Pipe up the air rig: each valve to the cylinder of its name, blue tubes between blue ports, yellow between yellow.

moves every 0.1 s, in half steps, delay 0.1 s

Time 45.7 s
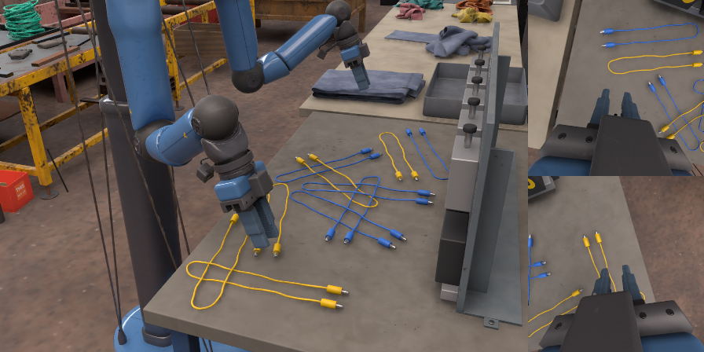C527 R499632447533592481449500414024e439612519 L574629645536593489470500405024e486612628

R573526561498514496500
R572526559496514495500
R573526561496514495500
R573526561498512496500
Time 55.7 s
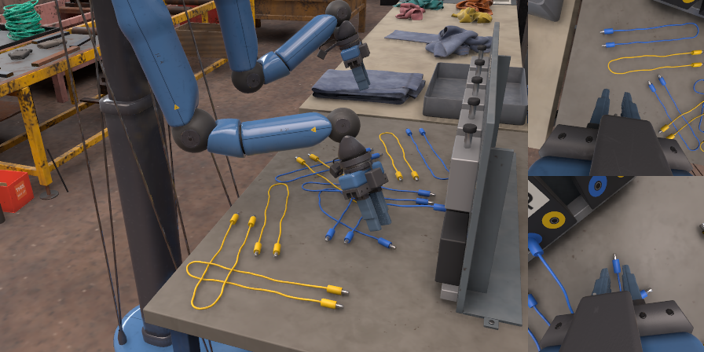C527 R558659495533587463425500434024e459609523 L574629645536593489470500405024e486612628

R506532493
R504526494501502502500
R502518495
R501510497500500500500
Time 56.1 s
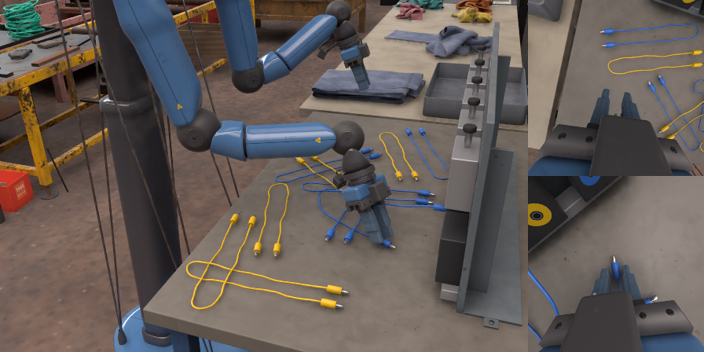C527 R559665493531588463424500435024e461608522 L574629645536593489470500405024e486612628

R502504499
hold
hold
R497500499500500500476
hold
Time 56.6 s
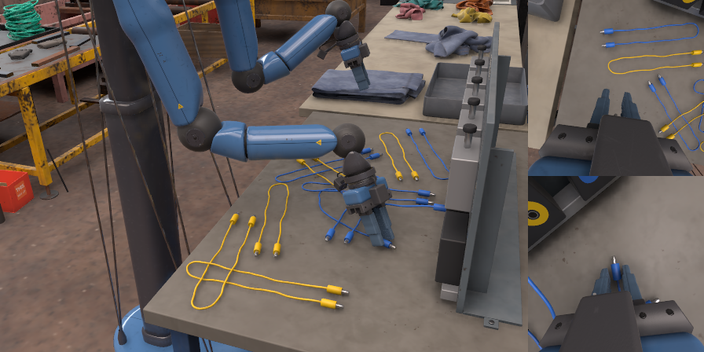C527 R559666493531588463424500435024e462608522 L574629645536593489470500405024e486612628

R500500500
hold
hold
hold
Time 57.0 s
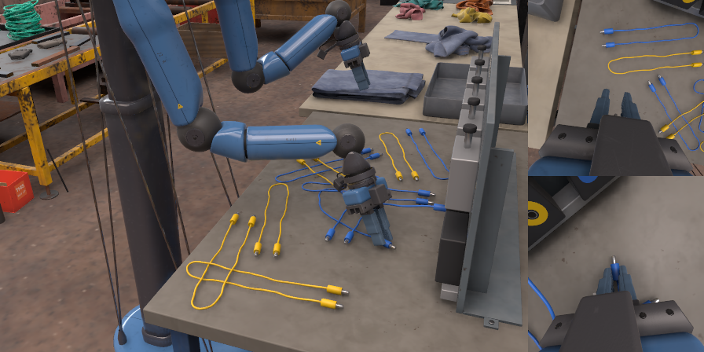C527 R559667493531588463424500435014e462608522 L574629645536593489470500405024e486612628

R500498500
R498492501
R497482503
R496466502500496500500
R497450499500494500500
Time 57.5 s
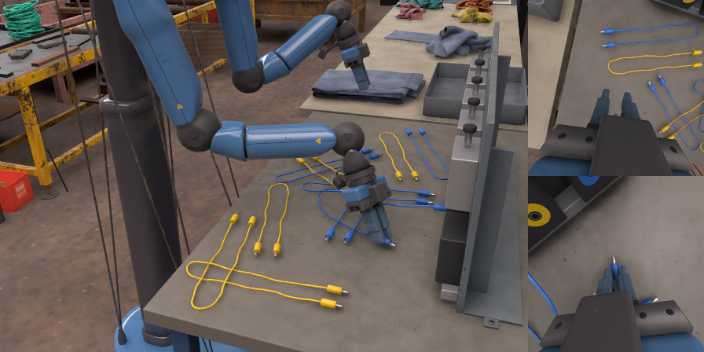C527 R559665493531588463424500435013e461608522 L574629645536593489470500405024e486612628

R500434489500488500500
R505422481500482500500
R509416475499478498500
R511410469497474499500
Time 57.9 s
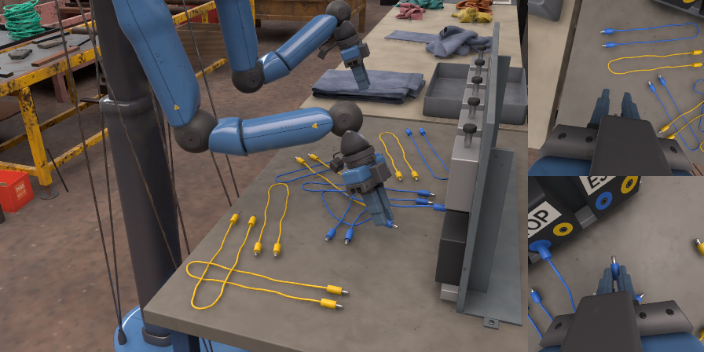C527 R559651491535588467431500428013e460609521 L574629645536593489470500405024e486612628

R510410468498474501500
R510410468500474500500
R512412467499476498500
R514416466499476498500
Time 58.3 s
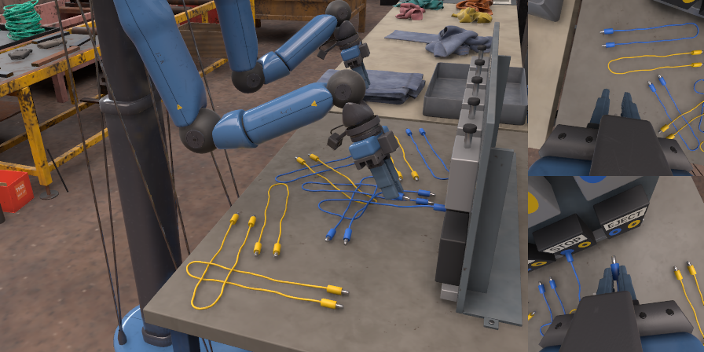C527 R561630484542587474447500415013e464607517 L574629645536593489470500405024e486612628

R521426468500480500500
R529442471500484500500
R532466478
R532484483500496500500
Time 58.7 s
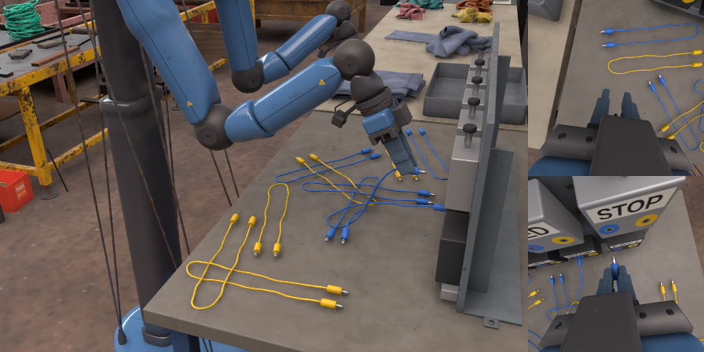C527 R567613476546587481461500408013e476601510 L574629645536593489470500405024e486612628

R525494488
R517498493
R507498497
hold
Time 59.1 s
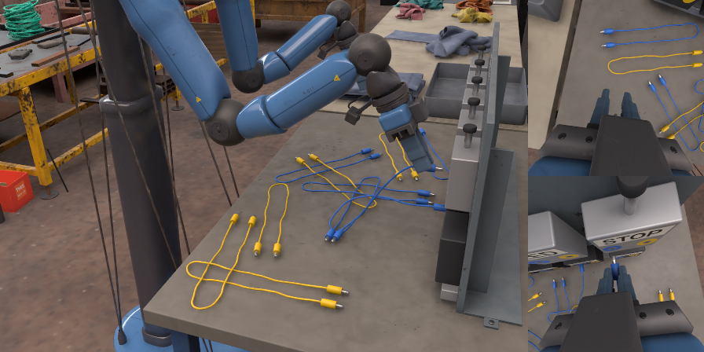C527 R572612474546587482462500407013e479599509 L574629645536593489470500405024e486612628

hold
hold
hold
hold
R506500498501500502500
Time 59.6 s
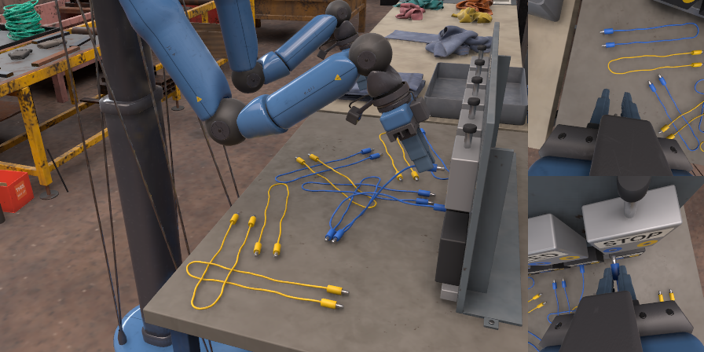C527 R572612474546587481462500407013e479599509 L574629645536593489470500405024e486612628

R508500494502500504500
R510498494
R511498495
R511500495
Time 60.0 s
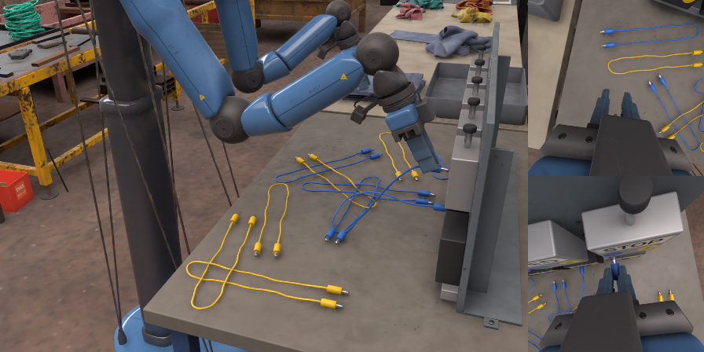C527 R575612473545588482462500407013e482598508 L574629645536593489470500405024e486612628

R511500495
R513498495
R515498494
R519498492
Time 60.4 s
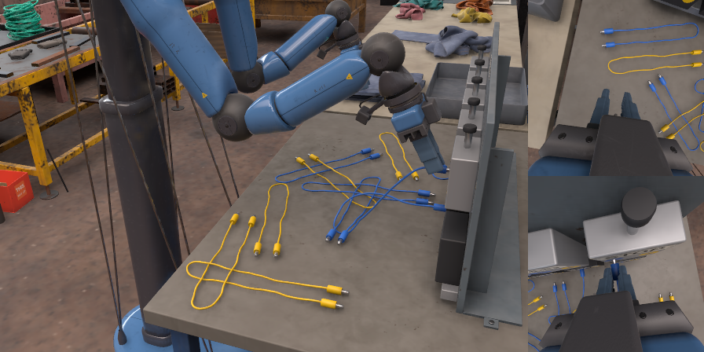C527 R576612472544588482462500407013e483597507 L574629645536593489470500405024e486612628

R522498491
R526498489
R528498489
hold
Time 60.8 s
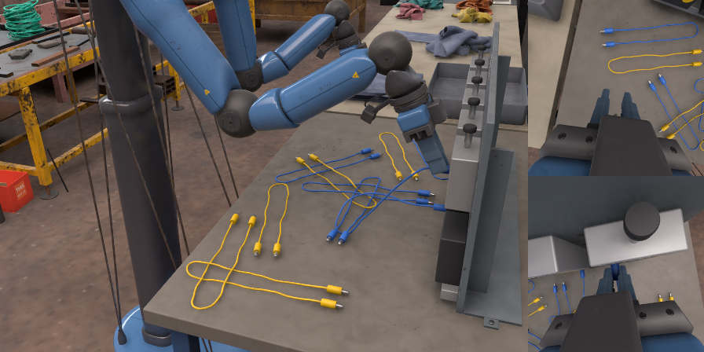C527 R578612471542589483462500407013e486594506 L573629645536592489470500405024e486612628

hold
R518498491
R509498496
R504500498
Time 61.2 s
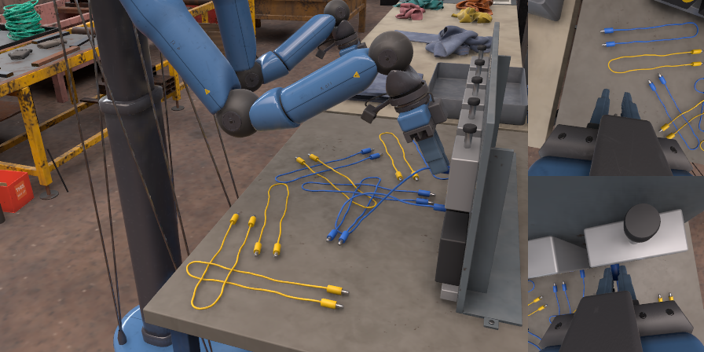C527 R578612471543589483462500407013e486594506 L574629645536592489470500405024e486612628

R498500501
R498498501
hold
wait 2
R498498501499500498511
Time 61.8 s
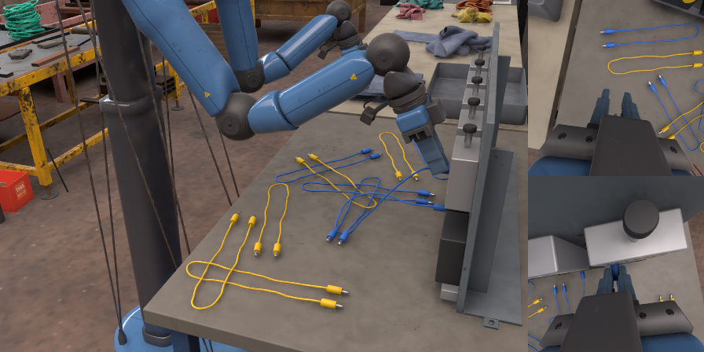C527 R578612471544588482462500407013e484596507 L574629645536593489470500404024e486612628

hold
R498498501500500500500
hold
R496498502 L500500500
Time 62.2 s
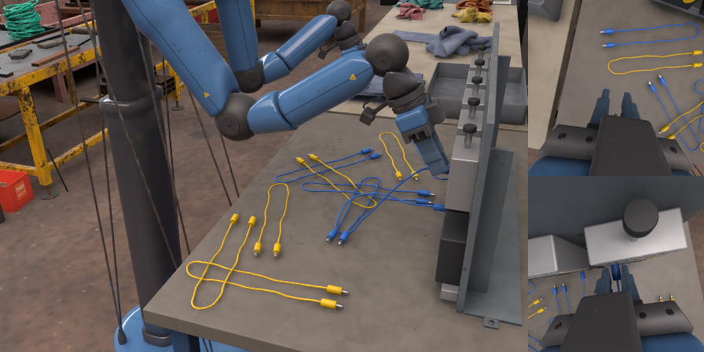C527 R578612471545588482462500407025e484596507 L574629645536593489470500405024e486612628

R493496503 L506504500500494500500
R485494506 L514508498500484500500
R471490508 L529514497499472498500
R455488506 L540520497499462498500
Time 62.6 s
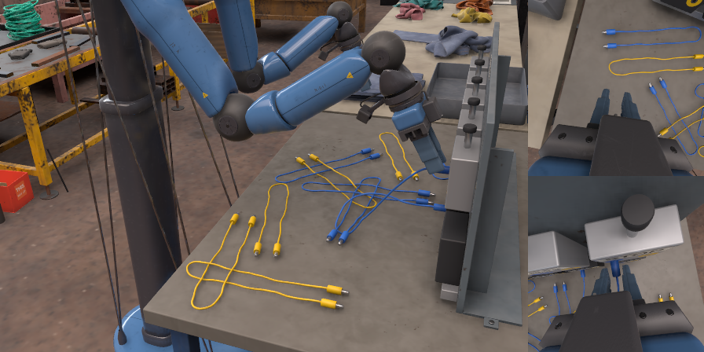C527 R576611472545588482462500407024e483597507 L576630645536593491476500403024e486611628

R438494495501502502500 L545524494501454497500
R426504483 L550526495500448496503
R417514471502502504500 L552528494500446496500
R412520465502502506500 L552528494501446497500
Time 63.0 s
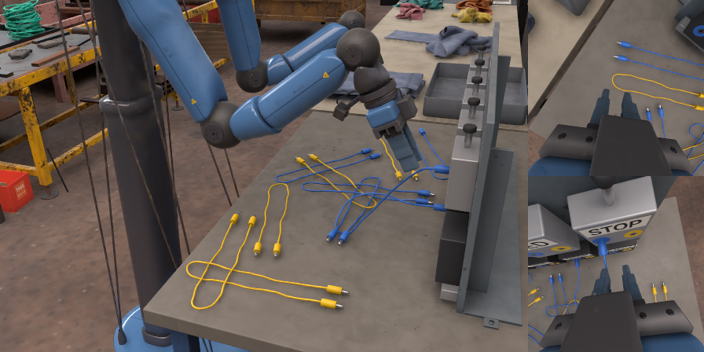C527 R563610471544588482461500408024e475602508 L586636644539592504510500401024e490611627

R413522462502502504500 L551528492501446497500
R413522462502504504500 L552528494501446497500
R411522463502504504500 L550528495501448497500
R411522463502502504500 L548528496501448497500
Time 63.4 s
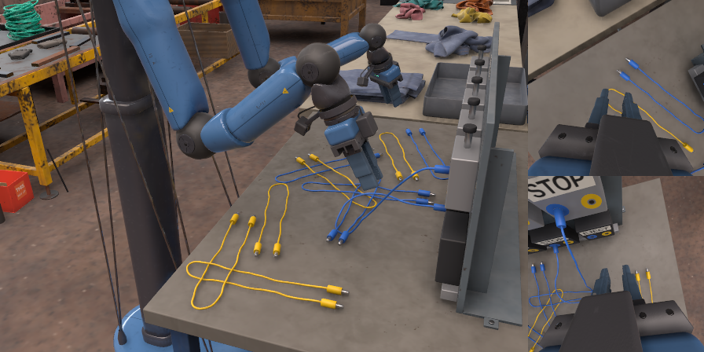C527 R543615463541589482459500409024e462607508 L598642642535591521550500413027e500609625

R411522463500502504500 L547528494501446497500
R411522463502504504500 L547526494503446497500
R412522460502504506500 L548528491503446497500
R412522460502504506500 L546528492501448497500
